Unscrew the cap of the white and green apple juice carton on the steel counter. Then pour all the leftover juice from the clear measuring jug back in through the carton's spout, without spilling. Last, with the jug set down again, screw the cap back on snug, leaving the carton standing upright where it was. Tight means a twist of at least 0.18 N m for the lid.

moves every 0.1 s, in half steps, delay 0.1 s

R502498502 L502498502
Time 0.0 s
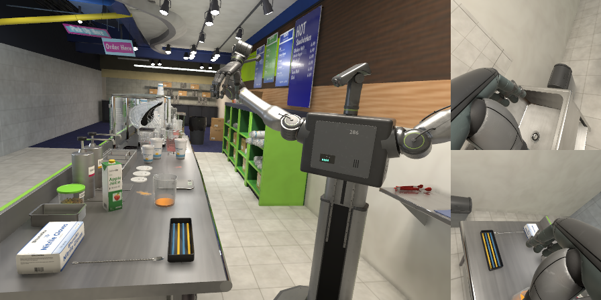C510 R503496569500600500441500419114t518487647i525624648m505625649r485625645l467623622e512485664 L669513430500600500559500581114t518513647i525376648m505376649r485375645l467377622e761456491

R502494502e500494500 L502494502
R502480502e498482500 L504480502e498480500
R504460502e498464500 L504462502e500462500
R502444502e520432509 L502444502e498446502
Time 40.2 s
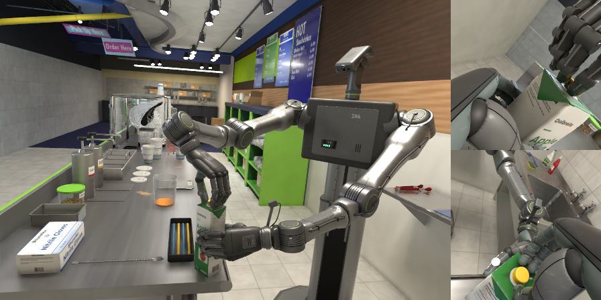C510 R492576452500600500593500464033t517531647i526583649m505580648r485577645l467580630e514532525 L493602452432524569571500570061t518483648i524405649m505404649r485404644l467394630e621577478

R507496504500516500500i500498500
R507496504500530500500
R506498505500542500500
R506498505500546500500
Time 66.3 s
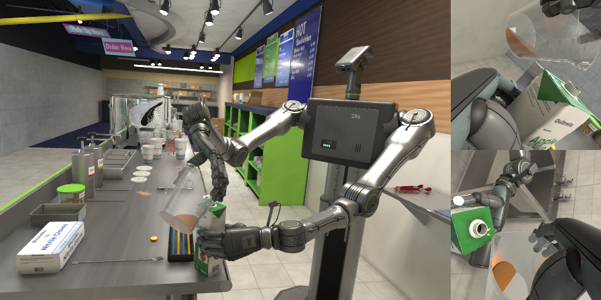C510 R481562437461576448589517458114t519495648i526633642m506625649r486623645l467622623e511554537 L493602452432524569571500570061t518484648i524405649m505404649r485404644l467394630e621577478

R509496509485500508500
R509494509484498510500
R509494509484498510500
R510494512483498512500
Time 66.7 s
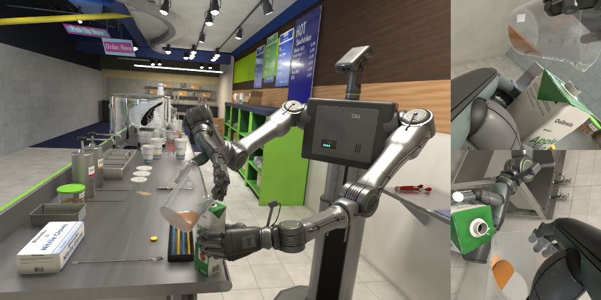C510 R482561438458570442588518457114t519495648i526633642m506625649r486623645l467622623e511559541 L493602452432524569571500570061t518484648i524405649m505404649r485404644l467394630e621577478

R510496512481498511500
R510498512481498511500
R510498512482498509500
R511498510484498510500
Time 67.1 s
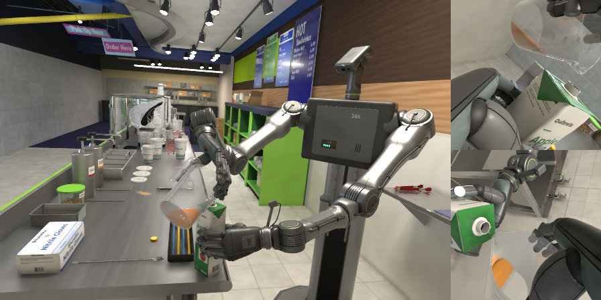C510 R482561439454561435588519456114t519495648i526633642m506625649r486623645l467622623e512565546 L493602452432524569571500570061t518484648i524405649m505404649r485404644l467394630e621577478

R511500510485500508500
R509500509487500509500
R507502508488500505500
R506502505491498505500
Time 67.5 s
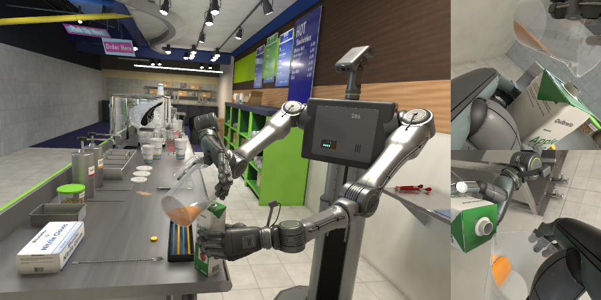C510 R483561441452553430587519455114t519495648i526633642m506625649r486623645l467622623e513571550 L493602452432524569571500570061t518484648i524405649m505404649r485404644l467394630e621577478

hold
hold
hold
hold
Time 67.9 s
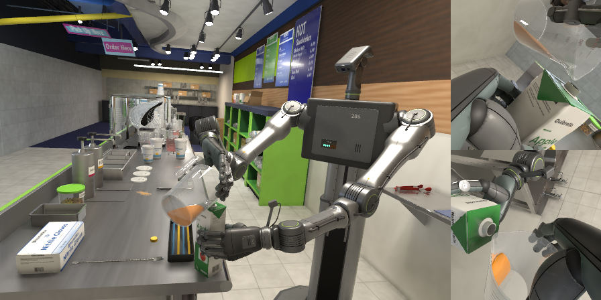C510 R483562441452550428587519455114t519495648i526633642m506625649r486623645l467622623e513573552 L493602452432524569571500570061t518484648i524405649m505404649r485404644l467394630e620577478

hold
hold
hold
R504496502
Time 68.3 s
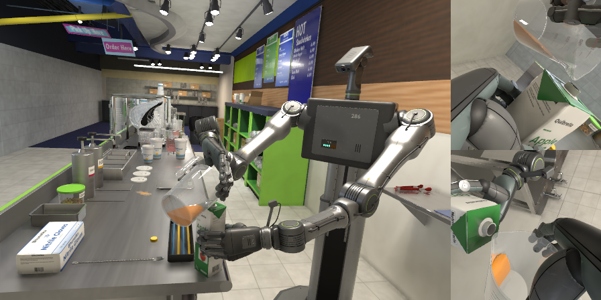C510 R483562441452550428587519455114t519495648i526633642m506625649r486623645l467622623e513573552 L493602452432524569571500570061t518484648i524405649m505404649r485404644l467394630e620577478

hold
hold
hold
hold
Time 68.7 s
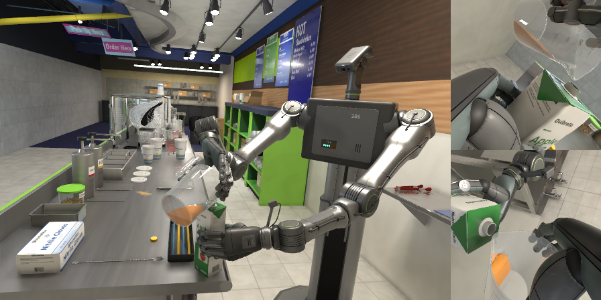C510 R483562441452550428587519455114t519495648i526633642m506625649r486623645l467622623e513573552 L493602452432524569571500570061t518484648i524405649m505404649r485404644l467394630e620577478

hold
hold
hold
hold
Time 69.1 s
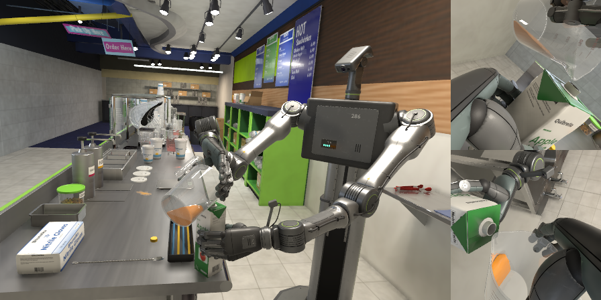C510 R483562441452550428587519455114t519495648i526633642m506625649r486623645l467622623e513573552 L493602452432524569571500570061t518484648i524405649m505404649r485404644l467394630e620577478

hold
hold
hold
hold
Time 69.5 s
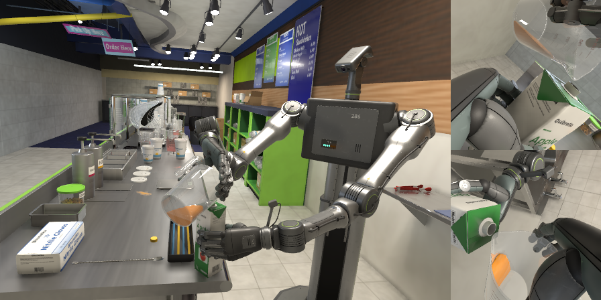C510 R483562441452550428587519455114t519495648i526633642m506625649r486623645l467622623e513573552 L493602452432524569571500570061t518484648i524405649m505404649r485404644l467394630e620577478

R506496501497500501500
R505496503496500503500
Ri500476507
hold
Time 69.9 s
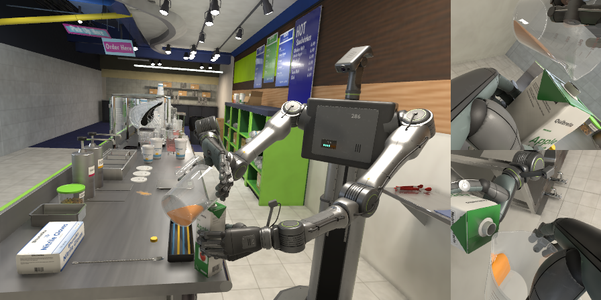C510 R483562441452550428587519455114t519495648i526633642m506625649r486623645l467622623e513573552 L493602452432524569571500570061t518484648i524405649m505404649r485404644l467394630e620577478

R504496502496500503500
hold
hold
hold
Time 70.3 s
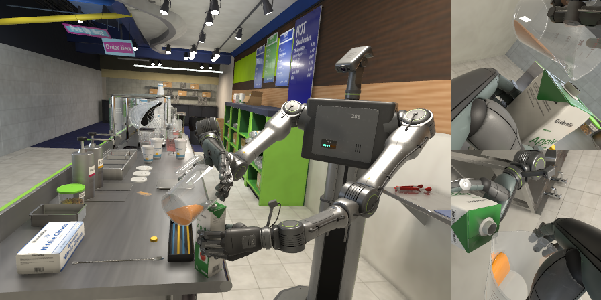C510 R483562441451548427587519454114t519495648i526633642m506625649r486623645l467622623e513574553 L493602452432524569571500570061t518484648i524405649m505404649r485404644l467394630e620577478

R505496503496500503500
hold
hold
hold
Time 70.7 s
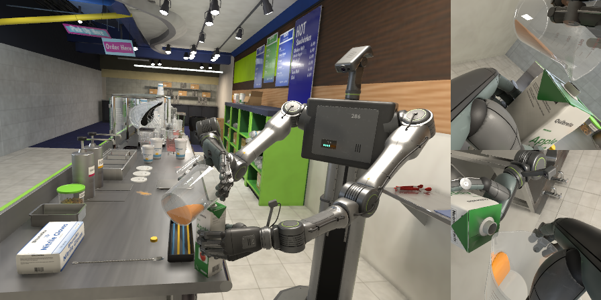C510 R483562441451547427587519454114t519495648i526633642m506625649r486623645l467622623e513575553 L493602452432524569571500570061t518484648i524405649m505404649r485404644l467394630e620577478

hold
R506496501497500501500
R505496503496500503500
hold
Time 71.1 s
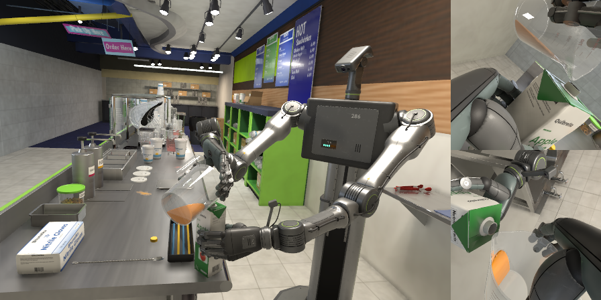C510 R483562441451546427587519454114t519495648i526633642m506625649r486623645l467622623e514575553 L493602452432524569571500570061t518484648i524405649m505404649r485404644l467394630e620577478

hold
hold
hold
R505496503497500501500
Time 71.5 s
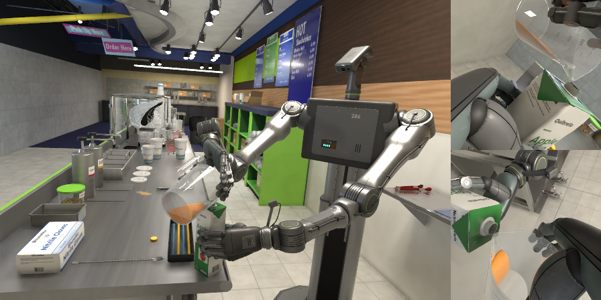C510 R484562441450545426586520454114t519495648i526633642m506625649r486623645l467622623e514576554 L493602452432524569571500570061t518484648i524405649m505404649r485404644l467394630e620577478

hold
hold
hold
R504494500499500502500
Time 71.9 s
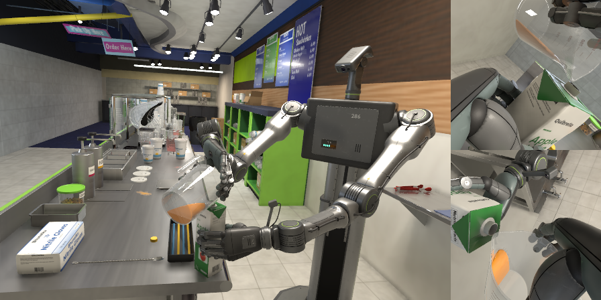C510 R484562442450545426586519454114t519495648i526633642m506625649r486623645l467622623e514576554 L493602452432524569571500570061t518484648i524405649m505404649r485404644l467394630e620577478

hold
R506494501498500504500
Rm498481502
R505496503
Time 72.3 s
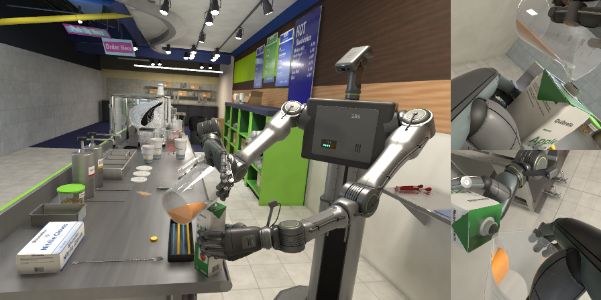C510 R484561442450544426586520454114t519495648i526633642m506625649r486623645l467622623e514576554 L493602452432524569571500570061t518484648i524405649m505404649r485404644l467394630e620577478

R504496502497500501500 Lt503463492i500520497m500512498r500504500
R504496502
R504496502497500501500
hold
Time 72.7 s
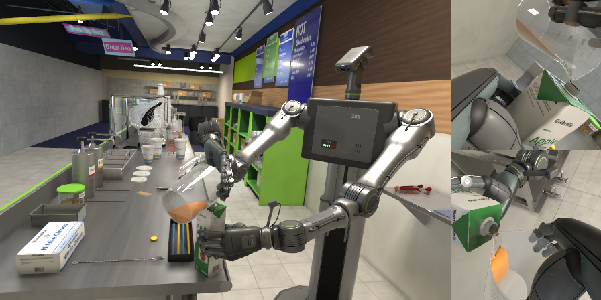C510 R484561442450543425586520453114t519496648i526633642m506625650r486623645l467622623e514577555 L494602452432524569571500570061t518483648i525405649m505404649r485404645l467394630e621577478

R505496503
R505496503497500501500
hold
hold
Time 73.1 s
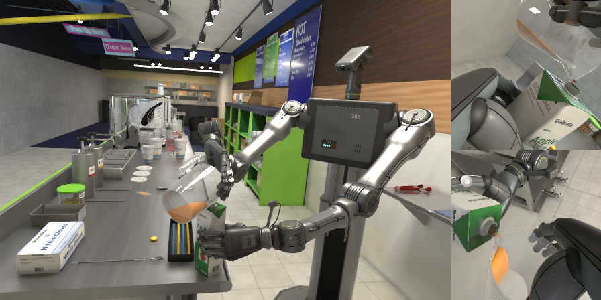C510 R484561442449543425586520453114t519495648i526633642m506625650r486623645l467622623e514577555 L494602452432524569571500570061t518483648i525405649m505404649r485404645l467394630e621577478

hold
R504496502499500502500
hold
hold
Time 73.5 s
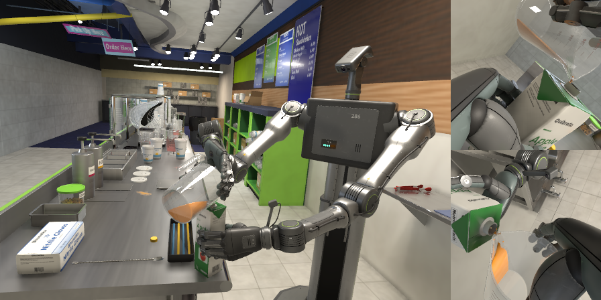C510 R484561442449542425586520453114t519495648i526633642m506625650r486623645l467622623e514577555 L494602452432524569571500570061t518483648i525405649m505404649r485404645l467394630e621577478

R505494503497500501500
hold
R505496503496500503500
hold
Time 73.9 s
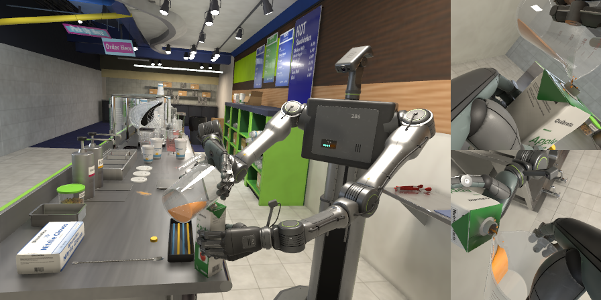C510 R484561442449541424586520453114t519495648i526633642m506625650r486623645l467622623e514577555 L494602452432525569571500570061t518483648i525405649m505404649r485404645l467394630e621577478

hold
hold
hold
hold
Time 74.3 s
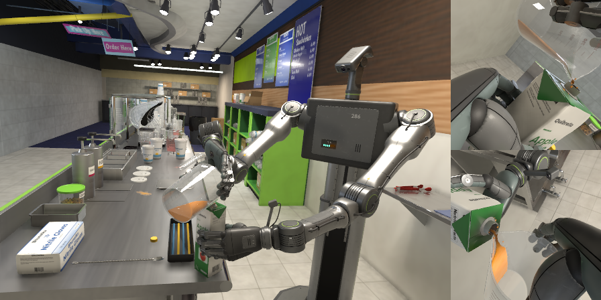C510 R484561442449540424586520453114t519495648i526633642m506625650r486623645l467622623e515578556 L494602452432525569571500570061t518483648i525405649m505404649r485404645l467394630e621577478

hold
R504494502
hold
hold
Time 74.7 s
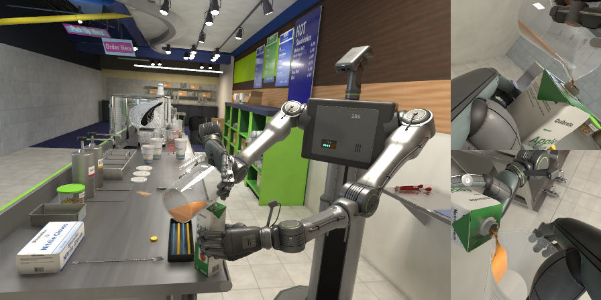C510 R484561442449540424586520453114t519495648i526633642m506625650r486623645l467622623e515578556 L494602452432525569571500570061t518483648i525405649m505404649r485404645l467394630e621577478

R505496503497500501500
hold
R505496503
hold
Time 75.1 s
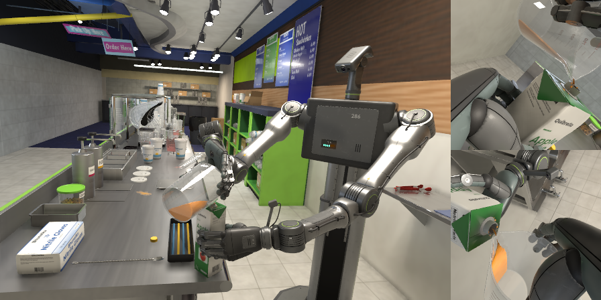C510 R484561442449540424586520453114t519495648i526633642m506625650r486623645l467622623e515578556 L494602452432524569571500570061t518483648i525405649m505404649r485404645l467394630e621577478

R506494501497500501500
hold
R505494503
R505496503497498501500
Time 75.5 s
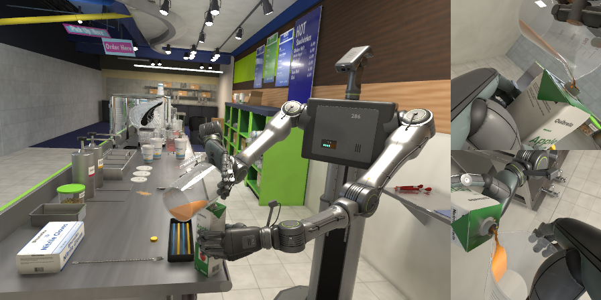C510 R484561442449539424586520453114t519495648i526633642m506625650r486623645l467622623e515578556 L494602452432525569571500570061t518483648i525405649m505404649r485404645l467394630e621577478

hold
R504496502
R504496502499500502500
hold
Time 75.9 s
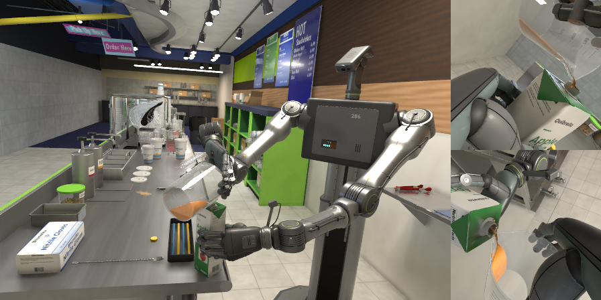C510 R485560442449538423586519453114t519495648i526633642m506625650r486623645l467622623e515579557 L494602452432525569571500570061t518483648i525405649m505404649r485404645l467394630e621577478

R505494503498500504500
hold
hold
R505496503497500501500
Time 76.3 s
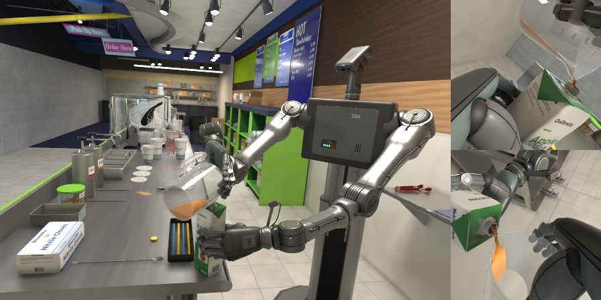C510 R485560443449538423586520453114t519495648i526633642m506625650r486623645l467622623e515579557 L494602452432525569571500570061t518483648i525405649m505404649r485404645l467394630e621577478

hold
hold
R504496502497500501500
R504496502
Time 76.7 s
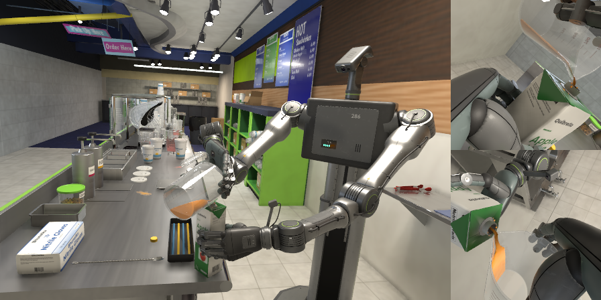C510 R485560443449537422586520453114t519495648i526633642m506625650r486623645l467622623e515579557 L494602452432525569571500570061t518483648i525405649m505404649r485404645l467394630e621577478

hold
R505496503
R505496503499500502500
hold
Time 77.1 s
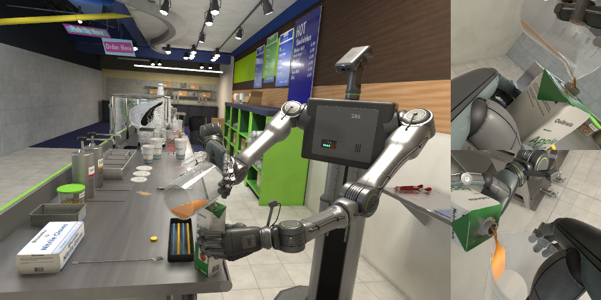C510 R485560443449536422586520453114t519495648i526633642m506625650r486623645l467622623e515580558 L494602452432525569571500570061t518483648i525405649m505404649r485404645l467394630e621577478

R505496503496500503500
hold
hold
hold
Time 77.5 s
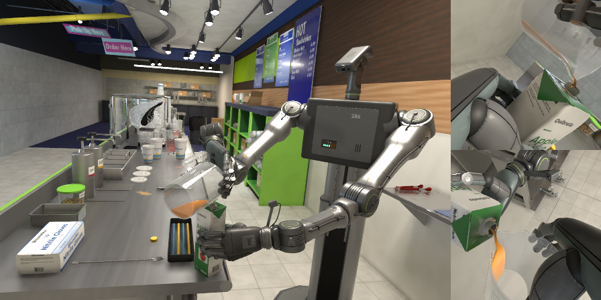C510 R485560443448535422586520452114t519495648i526633642m506625650r486623645l467622623e515580558 L494602452432524569571500570061t518483648i525405649m505404649r485404645l467394630e621577478

hold
hold
R504494502497500501500
hold
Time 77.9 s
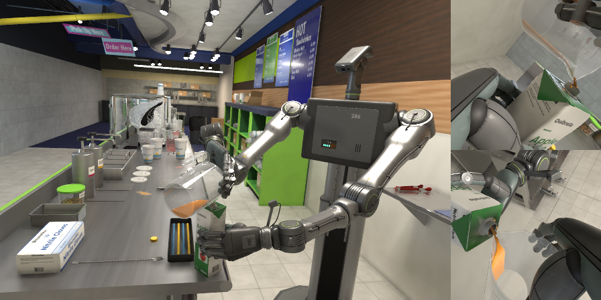C510 R485560443448535422586520452114t519495648i526633642m506625650r486623645l467622623e515580558 L494602452432525569571500570061t518483648i525405649m505404649r485404645l467394630e621577478

R505496503
R505496503499500502500
R505496503498500504500
hold
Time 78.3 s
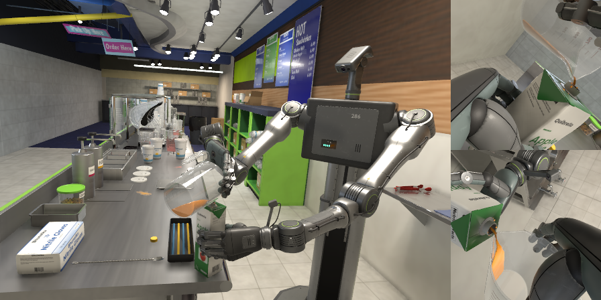C510 R485560443448534421586520452114t519495648i526633642m506625650r486623645l467622623e515581559 L494602452432525569571500570061t518483648i525405649m505404649r485404645l467394630e621577478

hold
R504496500497500501500
R506496501
R505496503497500501500
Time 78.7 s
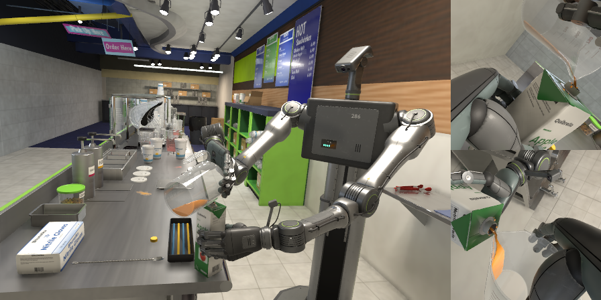C510 R485560443448533421585521452114t519495648i526633642m506625650r486623645l467622623e515581559 L494602452432525569571500570061t518483648i525405649m505404649r485404645l467394630e621577478

hold
hold
R504496502497500501500
hold
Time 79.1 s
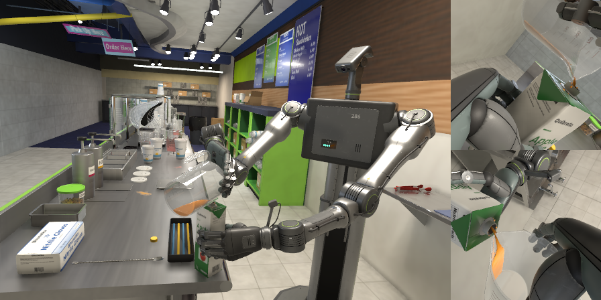C510 R485560444448532421585520452114t519495648i526633642m506625650r486623645l467622623e516582559 L494602452432525569571500570061t518483648i525405649m505404649r485404645l467394630e620577478

R505496503496500503500
hold
hold
hold
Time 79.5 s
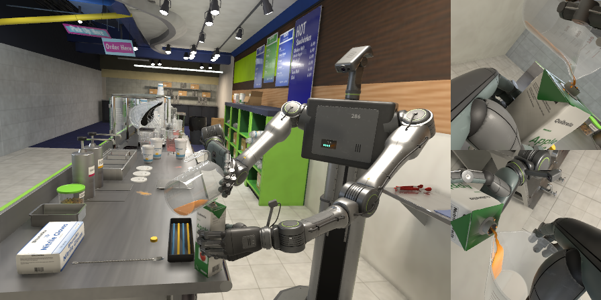C510 R485559444448531421585520452114t519495648i526633642m506625650r486623645l467622623e516582560 L494602452432525569571500570061t518483648i525405649m505404649r485404645l467394630e620577478

hold
hold
hold
hold
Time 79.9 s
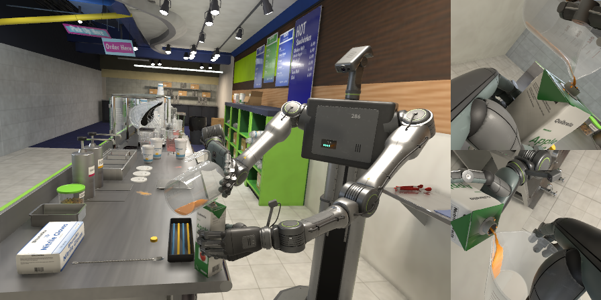C510 R485559444447530421585520452114t519495648i526633642m505625650r486623645l467622623e516582560 L494602452432525569571500570061t518483648i525405649m505404649r485404645l467394630e620577478

hold
hold
hold
R504496502497500501500
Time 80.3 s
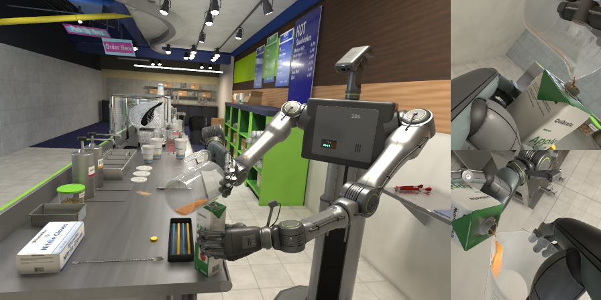C510 R485559444448530421585520452114t519495648i526633642m505625650r486623645l467622623e516582560 L494602452432525569571500570061t518483648i525405649m505404649r485404645l467394630e620577478

hold
R505496503
R505496503499500502500
R505496503498500504500
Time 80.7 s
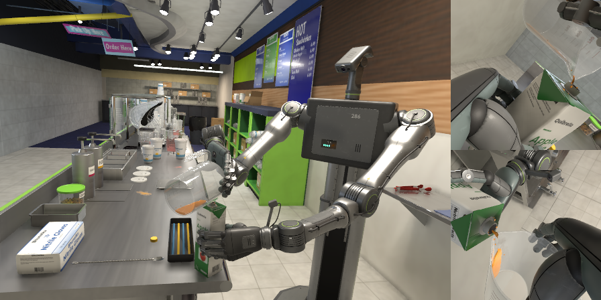C510 R485559444447530420585520451114t519495648i526633642m505625650r486623645l467622623e516583560 L494602452432525569571500570061t518483648i525405649m505404649r485404645l467394630e620577478

hold
hold
R504496502497500501500
hold
